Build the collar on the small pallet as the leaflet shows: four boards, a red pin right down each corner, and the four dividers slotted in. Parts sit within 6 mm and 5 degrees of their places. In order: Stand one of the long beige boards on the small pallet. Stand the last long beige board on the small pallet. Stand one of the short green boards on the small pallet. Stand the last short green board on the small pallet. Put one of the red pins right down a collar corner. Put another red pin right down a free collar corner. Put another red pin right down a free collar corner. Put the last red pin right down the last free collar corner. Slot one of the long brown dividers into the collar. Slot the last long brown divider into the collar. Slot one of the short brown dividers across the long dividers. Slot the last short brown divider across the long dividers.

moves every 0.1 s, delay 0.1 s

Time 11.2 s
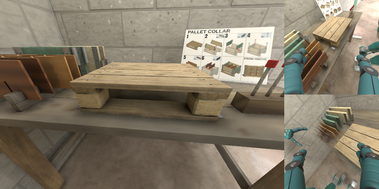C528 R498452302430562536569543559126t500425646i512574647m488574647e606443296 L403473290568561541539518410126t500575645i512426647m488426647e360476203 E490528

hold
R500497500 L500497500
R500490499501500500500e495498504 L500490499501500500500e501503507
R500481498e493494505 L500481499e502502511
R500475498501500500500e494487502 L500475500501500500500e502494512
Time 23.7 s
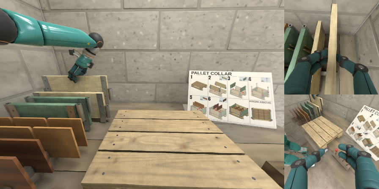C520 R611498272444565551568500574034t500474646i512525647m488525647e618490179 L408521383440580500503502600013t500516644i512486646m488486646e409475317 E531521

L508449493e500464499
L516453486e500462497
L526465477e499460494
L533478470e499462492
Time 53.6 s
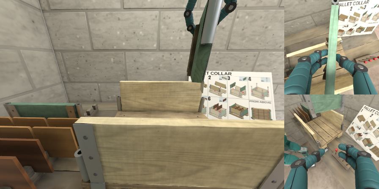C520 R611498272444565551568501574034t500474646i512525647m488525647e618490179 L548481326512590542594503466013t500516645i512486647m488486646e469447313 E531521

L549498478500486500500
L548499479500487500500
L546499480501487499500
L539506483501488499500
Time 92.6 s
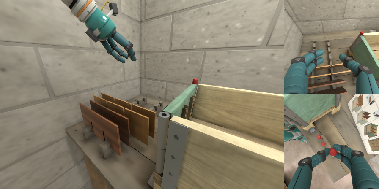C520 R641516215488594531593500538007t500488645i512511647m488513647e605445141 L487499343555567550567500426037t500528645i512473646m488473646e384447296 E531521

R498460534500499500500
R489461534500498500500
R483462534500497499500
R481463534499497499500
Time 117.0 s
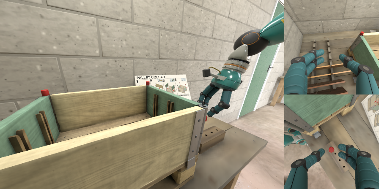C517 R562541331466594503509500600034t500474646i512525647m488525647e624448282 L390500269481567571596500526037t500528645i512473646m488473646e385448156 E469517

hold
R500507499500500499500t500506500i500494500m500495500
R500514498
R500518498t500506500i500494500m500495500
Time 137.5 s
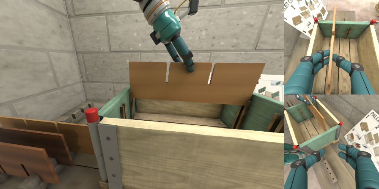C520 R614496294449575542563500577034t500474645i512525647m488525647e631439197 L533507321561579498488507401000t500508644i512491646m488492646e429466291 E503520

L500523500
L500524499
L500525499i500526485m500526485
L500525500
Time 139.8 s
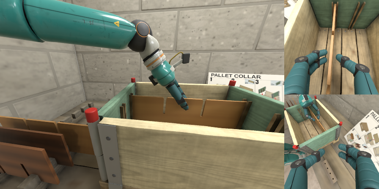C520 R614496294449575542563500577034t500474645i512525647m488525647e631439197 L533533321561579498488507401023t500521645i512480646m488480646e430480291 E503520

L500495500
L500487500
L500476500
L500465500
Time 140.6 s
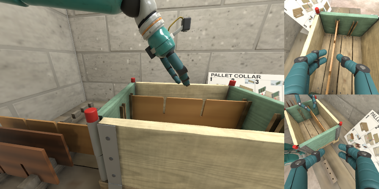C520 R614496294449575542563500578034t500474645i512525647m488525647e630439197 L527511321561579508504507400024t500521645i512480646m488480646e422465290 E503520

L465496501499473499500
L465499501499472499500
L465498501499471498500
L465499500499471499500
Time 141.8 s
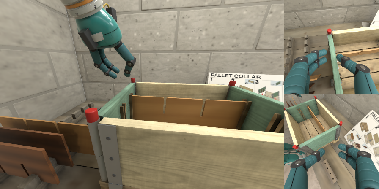C520 R614496294449575542563500577034t500474645i512525647m488525647e631439197 L480510323515579560597501475024t500521645i512480646m488480646e398454278 E503520

L466506499499471500500
L466508498499471500500
L466510497499472500500
L465511496500472500500
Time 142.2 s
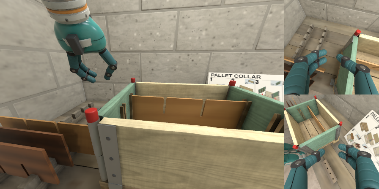C520 R614496294449575542563500577034t500474645i512525647m488525647e631439197 L464513323489579560598500518024t500521645i512480646m488480646e397455278 E503520

L465511496500471500500
L465512496500471500500
L466513497499472500500e498505500
L465513497499472499500e496505499
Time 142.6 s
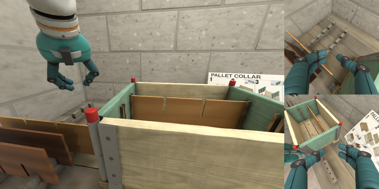C520 R614496294449575542563500577034t500474645i512525647m488525647e631439197 L448519321465580549581500558024t500521645i512480646m488480646e396458278 E503520

L465513497500472500500e495507498
L464514496499472500500e495507497
L465513496499472500500e496498496
L464517496499472500500e495500497
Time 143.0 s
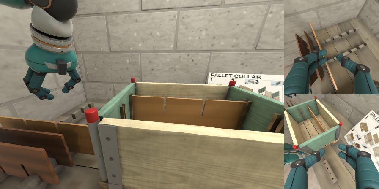C520 R614496294449575542563500577034t500474645i512525647m488525647e631440197 L432525319449581529550500587024t500521645i512480646m488480646e394460277 E503520

L468520498500475500500
L473525498500479500500
L481523498500485500500
L489518499500491500500
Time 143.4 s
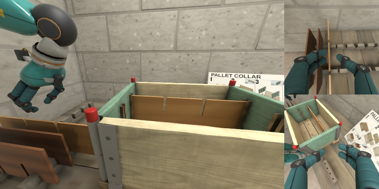C520 R614496294449575542563500577034t500474645i512525647m488525647e631439197 L420535317442581511519500598024t500521645i512480646m488480646e392464276 E503520

L495511500500496500500
L498506500
L499503500500500500500
L500501500
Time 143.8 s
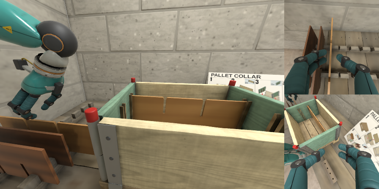C520 R614496294449575542563500577034t500474645i512525647m488525647e630439197 L418538317442581509516501599024t500521645i512480646m488480646e392466276 E503520

hold
hold
L500510499500500499500t500495500i500504500m500504500
L500520498
L500526498500500499500t500495500i500504500m500504500
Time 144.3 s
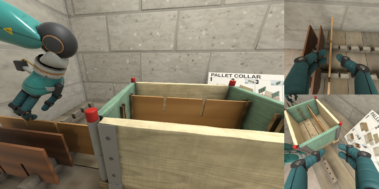C520 R614496294449575542563500577034t500474645i512525647m488525647e630439198 L418541317442581509515500599020t500519645i512481646m488482646e392468277 E503520

L500525500t500495500i500504500m500504500
L500518500t500495500i500504500m500504500
L500509500t500495500i500504500m500504500
L500504500t500495500i500504500m500505500
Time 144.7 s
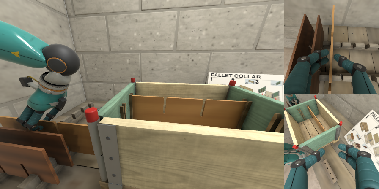C520 R614496294449575542563500577034t500474645i512525647m488525647e630439197 L418550317443582509515500599009t500513645i512486646m488486646e393473277 E503520

Lt500495500i500504500m500504500
Lt500495500i500505500m500505500
Lt500499500i500501500m500501500
Lt500488494i500509496m500510496
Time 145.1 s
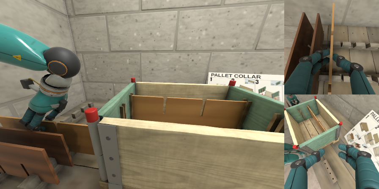C520 R614496294449575542563500577034t500474645i512525647m488525647e630439197 L418550317443582509516500599003t500509646i512489647m488489647e393473277 E503520

L500499500t500476485i500518491m500519490
L500492500499499500500t500468477i500525486m500526485
L500482500498499501500t500470479m500525486
L500472500497498501500m500525486
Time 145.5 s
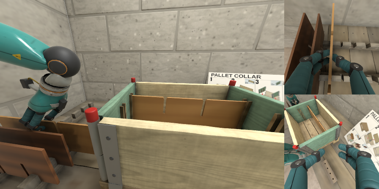C520 R614496294449575542563500577034t500474645i512525647m488525647e631439197 L418548317443582507515501599000t500507644i512490646m488490646e393471277 E503520

L501465500496498501500i500525487
L500457501e501470498
L500451500499499500500e501460495
L501447500500500500500e502455492
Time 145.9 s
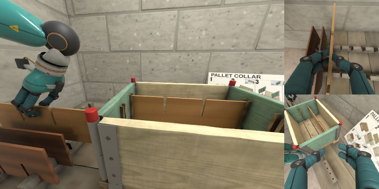C520 R614496294449575542563500577034t500474645i512525647m488525647e630439197 L418531317442581503513505599000t500507644i512490646m488490646e393459276 E503520

L502447500500503500500e504455490
L505449502500511500500e501463488
L509453503499520500500e496473486
L511457503499525500500
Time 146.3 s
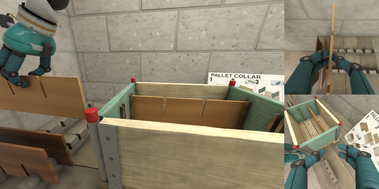C520 R614496294449575542563500577034t500474645i512525647m488525647e630439198 L420509318443582510525505597000t500507644i512490646m488490646e392443271 E503520

L512459504500527500500
L516465504500528500500
L521471504500528500500
L528480504500528500500
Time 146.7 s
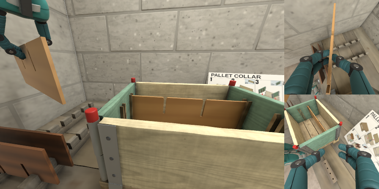C520 R614496294449575542563500577034t500474645i512525647m488525647e631439198 L427492320452582532562505578000t500507644i512490646m488490646e389436265 E503520

L535488504500528500500
L541495504500528500500e508495504
L544499504500528500500
L545500503500528500500
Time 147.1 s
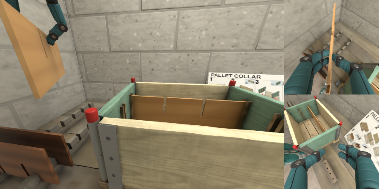C520 R614496294449575542563500577034t500474645i512525647m488525647e631439198 L443488322470581549589505546000t500507644i512490646m488490646e392435266 E503520

L544500503500528500500
L544500504500528500500
L544500504500528499500
L544499502500528499500
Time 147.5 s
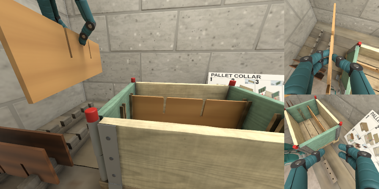C520 R614496294449575542563500577034t500474645i512525647m488525647e630439197 L463488323493581558600506505000t500507644i512490646m488490646e396436270 E503520

L541499499500528500500
L540500497499528500500
L539500495499528500500
L538499492500528500500
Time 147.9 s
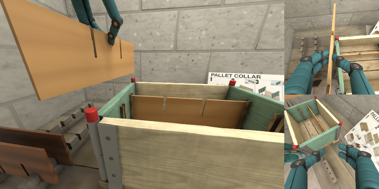C520 R614496294449575542563500577034t500474645i512525647m488525647e630439197 L482488322517582555593506463000t500507644i512490646m488490646e400438274 E503520

L536499489500528500500
L534500487499528500500
L533499485499528500500t500471481i500526486m500526486e509504507
L533499484500529500500e511503507
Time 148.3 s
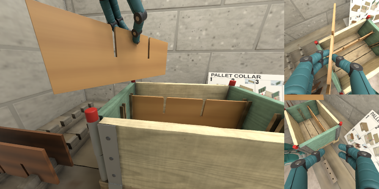C520 R614496294449575542563500577034t500474645i512525647m488525647e630439198 L498488317538582542569506428000t500507644i512490646m488490646e404441277 E503520

L533499484500529501500e514507510
L533499483499528501500
L534500483499528501500
L533499484500528500500
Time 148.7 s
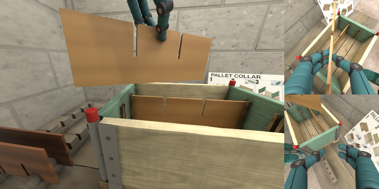C520 R614496294449575542563500577034t500474645i512525647m488525647e630439198 L513487309551583523533506406000t500507644i512490646m488490646e412444282 E503520

L531499484499526500500
L526500487499522501500
L520501490500518500500
L513504493500511500500
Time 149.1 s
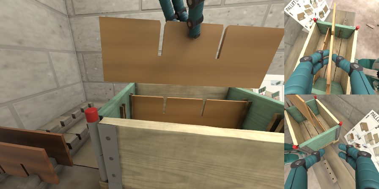C520 R614496294449575542563500577034t500474645i512525647m488525647e630439197 L526487302555584502497505400000t500507644i512490646m488490646e422449287 E503520

L508508496500506500500
L505508498500504501500
L502506500
L501504500
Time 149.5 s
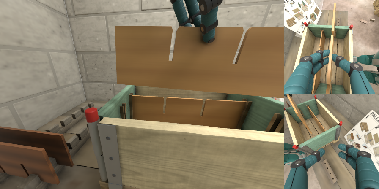C520 R614496294449575542563500577034t500474645i512525647m488525647e630439197 L530490300554584497487505401000t500507644i512490646m488490646e425451288 E503520

L500503500
L500502499
hold
L500501500
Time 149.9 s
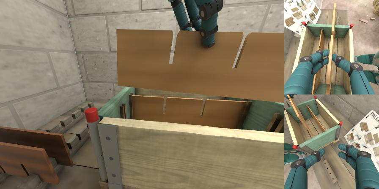C520 R614496294449575542563500577034t500474645i512525647m488525647e630439197 L530492300554584497487505401000t500507644i512490646m488490646e425452288 E503520

hold
hold
hold
L500502498501500499500
